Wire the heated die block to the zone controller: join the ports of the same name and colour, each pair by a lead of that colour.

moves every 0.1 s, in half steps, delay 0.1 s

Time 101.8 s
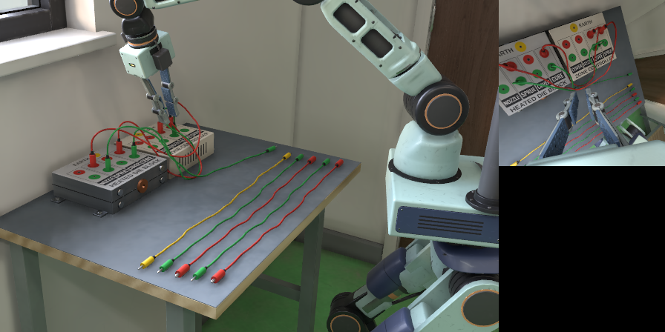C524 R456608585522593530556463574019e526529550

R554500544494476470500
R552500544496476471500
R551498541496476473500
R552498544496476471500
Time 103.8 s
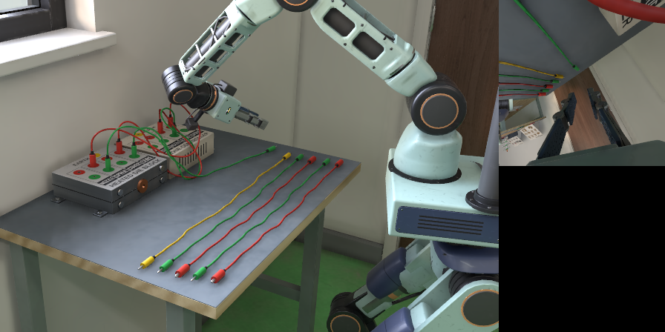C524 R506628626562547563437483576029e522534560

R516558513497478475500
R513550511497480480500
R512538509497486486500
R507526505497492490500
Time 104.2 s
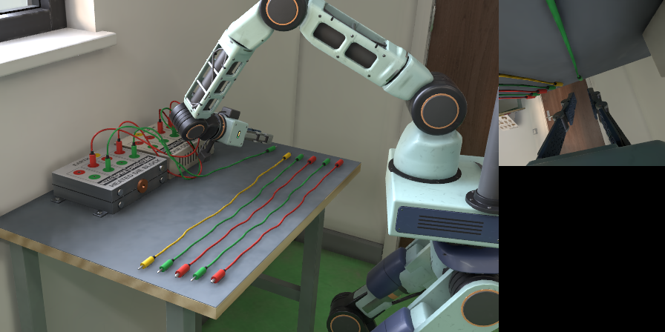C524 R509640629559537571424497565029e516544559

R505516504498496495500
R501508503
R502504501500498500500
hold
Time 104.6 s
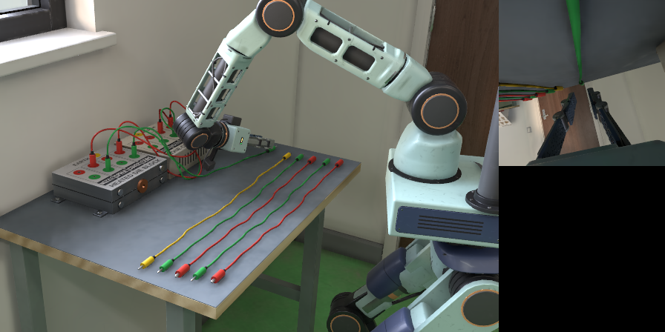C524 R510643630559536573422500563029e514546559

hold
hold
R504500506500500500487
R508504514
R514510525499498502500
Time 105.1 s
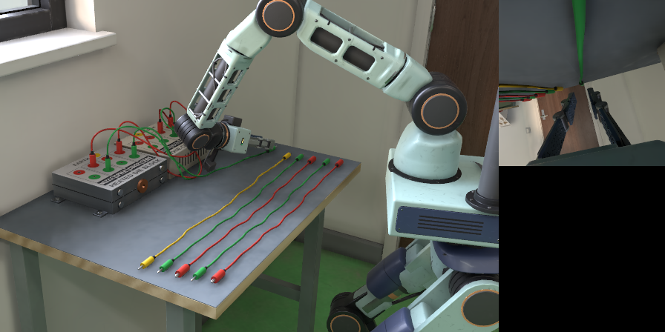C524 R510644630558536573422500562029e514546559

R517518528
R515522523
R509526516500498500500
R505520508
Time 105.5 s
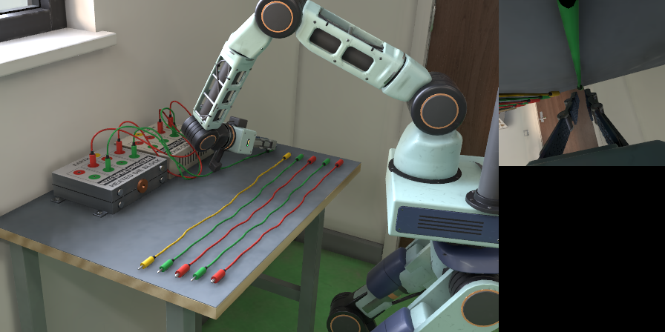C524 R513647636557536573421500561016e514548562

R503512503
hold
R500504500
R500504500500500500484
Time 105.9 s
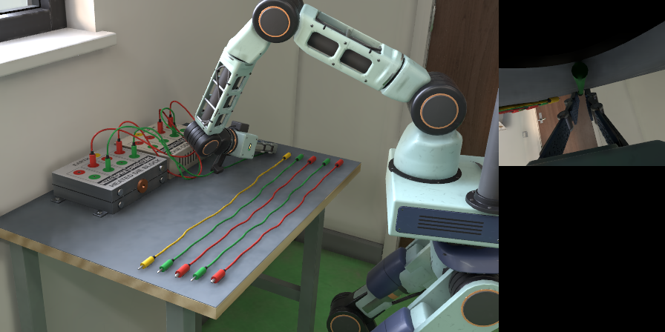C524 R514650637557536574421500561016e513550562

hold
hold
hold
hold
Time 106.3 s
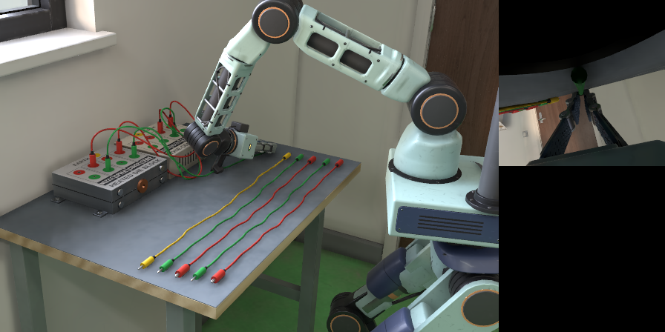C524 R514650637557535574421499561011e513550562

hold
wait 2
R497492497497502503500
R494476493495504509500
R490454492494508515500
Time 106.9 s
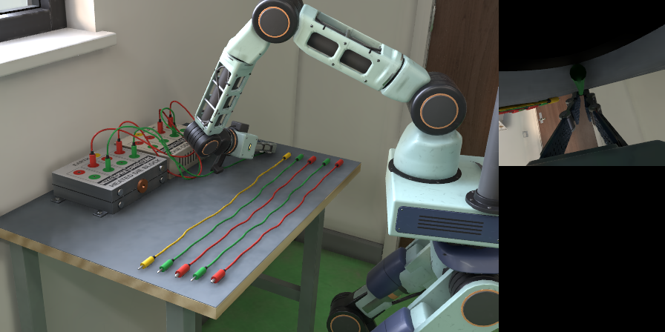C524 R514649637557537574421499561010e513549562

R486440492491512522500
R481434495490516526500
R478434496489516528500
R476436495488516530500
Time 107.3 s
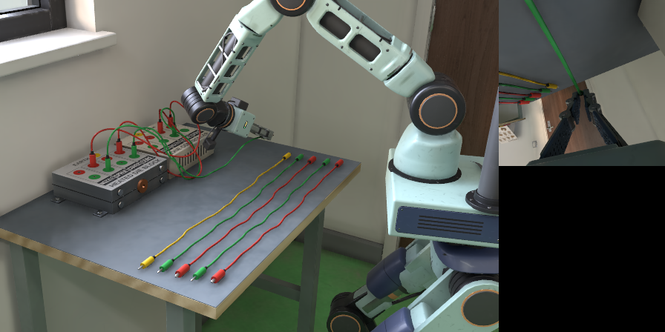C524 R511637635556550566427491568010e522535564

R474436496490518531500
R470438499488518530500
R466442500488516530500
R465444501488516530500
